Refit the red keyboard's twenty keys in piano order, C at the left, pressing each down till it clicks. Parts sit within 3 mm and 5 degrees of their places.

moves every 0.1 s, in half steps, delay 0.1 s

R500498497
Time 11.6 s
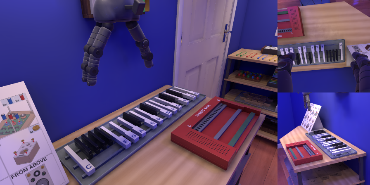C526 R485533365500600500420500441153t500408677i515590678m485590678e590425396

B495501503
B483505509
B468509517
B456512523
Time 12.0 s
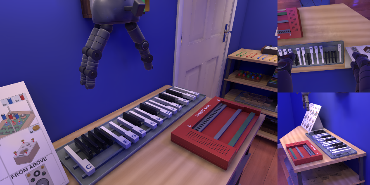C526 R485534359501600499421500439153t500408677i515590678m485590678e589425393

B451513526
B451513526
B458511523
B471508516
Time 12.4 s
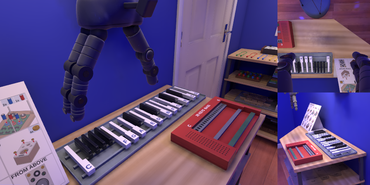C526 R487533327500600500425500433153t500408677i515590678m485590678e588425371

B487504507
hold
hold
hold
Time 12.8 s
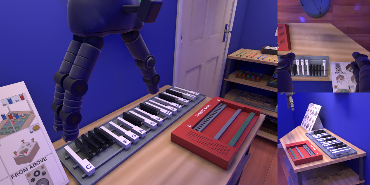C526 R486534321501600500427500432153t500408677i515590678m485590678e587426363

hold
hold
hold
hold
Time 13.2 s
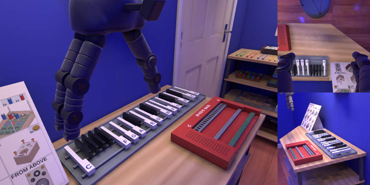C526 R487533320500600500427500432153t500408677i515590678m485590678e587425363

R494504500500494500500
R492508503500486500500
R488516505500478500500
R483520507500472500500
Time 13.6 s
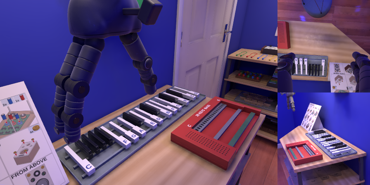C526 R486535321501600500432500427153t500408677i515590678m485590678e587426363

R479526511501466501500
R477528514501464501500
R475528515500462500500e480508487
R475528515500462500500
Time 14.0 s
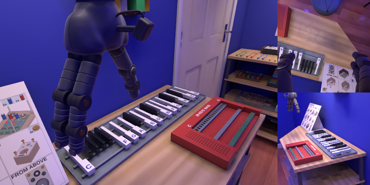C526 R481541324501600500452500412153t500408677i515590678m485590678e584427361

R475526515501460501500
R474526517501460501500
R475526518501462501500
R475526518501462501500
